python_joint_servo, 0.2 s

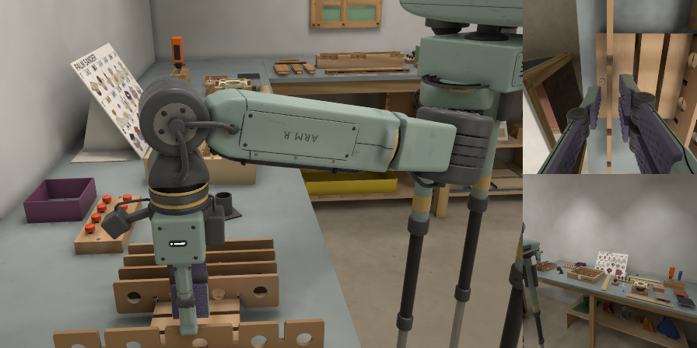R joints -41 103 84 58 82 102 11, 859 121 82, 0 0 -100, -50 -87 0, 19. Torso joints 597. Base. Camera 1038 568 455, -50 -78 -38, -84 54 -1
arm.servo_j([-0.709, 1.798, 1.469, 1.009, 1.427, 1.772, 0.191])
arm.gripper.move(0.019)
torso.move(0.597)
base.move(0.000, 0.000, 0.000)

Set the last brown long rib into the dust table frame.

arm.servo_j([-0.718, 1.780, 1.477, 1.031, 1.434, 1.753, 0.182])
